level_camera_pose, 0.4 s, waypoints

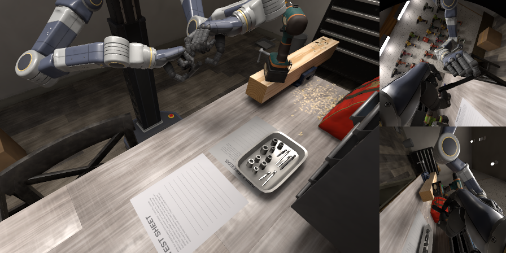R 6 367 551, 70 69 -19, 58 -39 72, 0, tips 17 37 106, 18 57 108, 6 45 63, -10 43 56, -22 42 51. L 26 285 501, -40 78 -48, 91 41 -8, 17, tips 16 -24 106, 17 -70 107, 6 -43 74, -10 -40 66, -21 -39 60. Camera 573, 0 75 67, 100 0 0
R501592388570569481558461572000t500500500i500500500m500500500r500500500l500500500 L506571375460578452591541492017t500500500i500500500m500500500r500500500l500500500

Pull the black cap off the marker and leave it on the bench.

Rt504521486i505481486 L503577373462578450592539489017
